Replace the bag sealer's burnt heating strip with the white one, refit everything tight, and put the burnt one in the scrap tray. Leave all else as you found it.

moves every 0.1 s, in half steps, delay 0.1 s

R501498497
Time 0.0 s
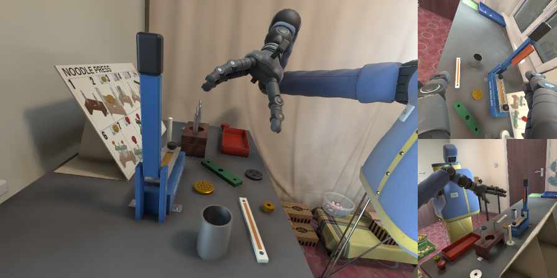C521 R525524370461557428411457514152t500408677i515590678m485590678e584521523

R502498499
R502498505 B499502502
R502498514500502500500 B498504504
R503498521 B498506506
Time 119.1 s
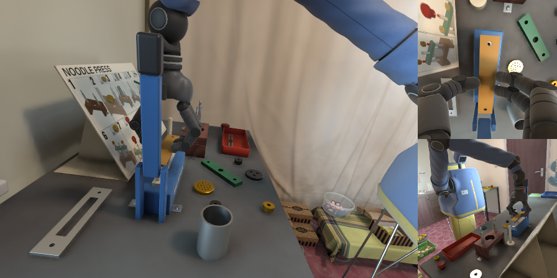C521 R483555365503600500600497496026t500475659i515523661m485523660e550429441

hold
hold
R501502498
R502508499
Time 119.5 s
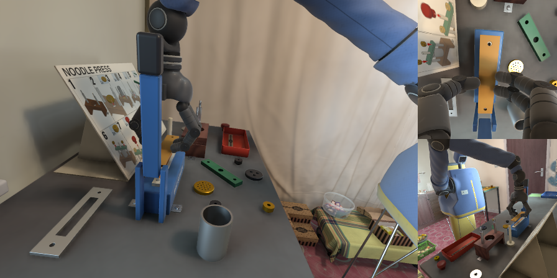C521 R483555365503600500600497496026t500475659i515523661m485523660e550430441

R502512499
R501510498
R501506498
R501504498
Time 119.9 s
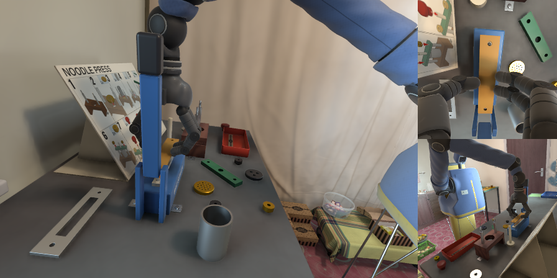C521 R483558365503600500600497496026t500475659i515523661m485523660e549431442

R501506498
R501508498
R502514499
R502518499
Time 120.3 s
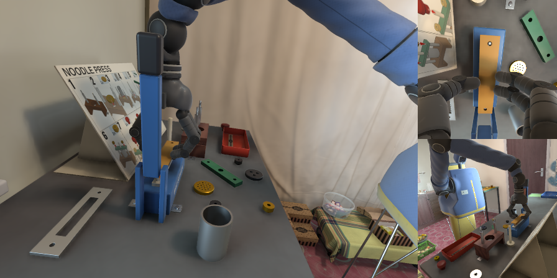C521 R483560365503600500600497496026t500475659i515523661m485523660e548433442

R501520498
R501518498
R501512498
R501504498t500506497i500495498m500495498
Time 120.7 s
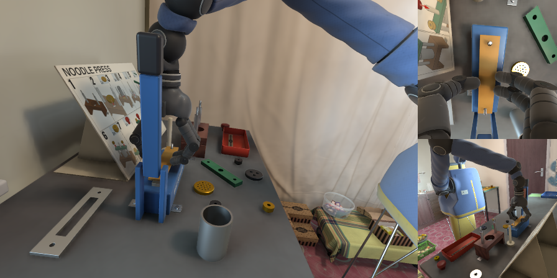C521 R483564365503600500600497496026t500475659i515523661m485523660e546435442

R501500498t500502499i500498499m500498499
Rt500499500i500501500m500501500
Rt500498500i500502500m500502500
Rt500496500i500504500m500504500
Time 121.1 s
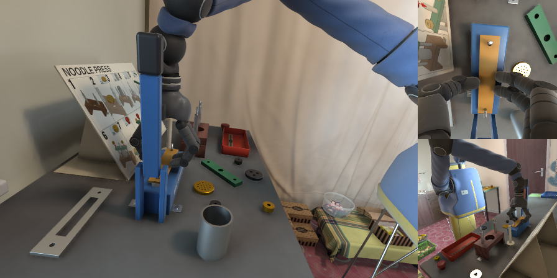C521 R483565365503600500600497496026t500474659i515523661m485523660e546436442

Rt500496500i500505500m500505500
hold
Rm500502500
hold
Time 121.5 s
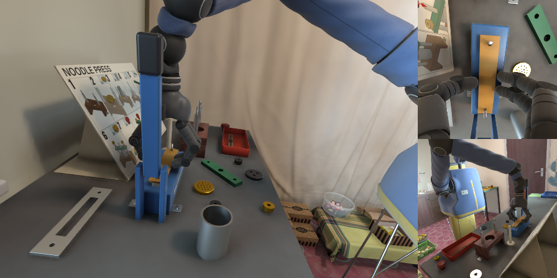C521 R483565365503600500600497496036t500470659i515528661m485528660e546436442

hold
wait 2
R501480498e505488496
R499460498e511476495
R495438497e514468492
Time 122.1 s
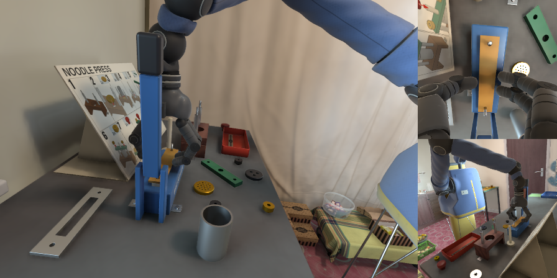C521 R483561365503600500600497496036t500470659i515529661m485528660e548432442

R486430494t500497500i500503500m500503500
R462438490t500494500i500506500m500506500
R440460485
R417480477t500497500
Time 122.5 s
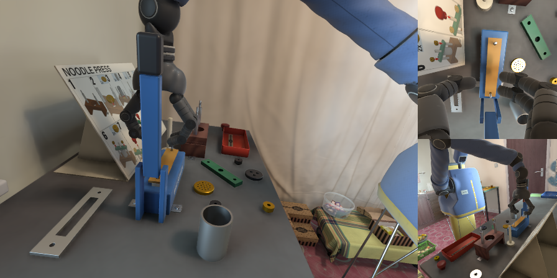C521 R476549363503600500600497496045t500465659i515533661m485533661e548428436

R405492470
R408498453e457522410
R421498433e458524402
R441498413501500504500e464522400
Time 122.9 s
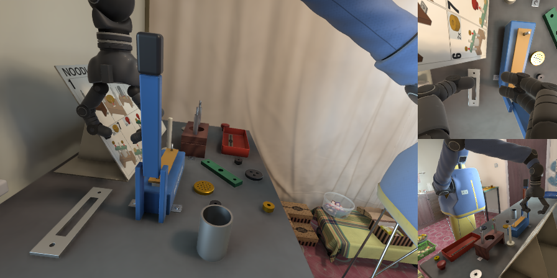C521 R458549356504600499600496496047t500464659i515534661m485534661e542430423

R459500403
R473510410
R481526424
R488550449
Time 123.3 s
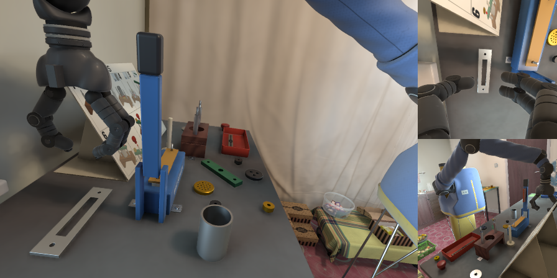C521 R450550338503600500600497496047t500464659i515534661m485534661e535435403

R494570471
R499576488
R503568495
R504550499
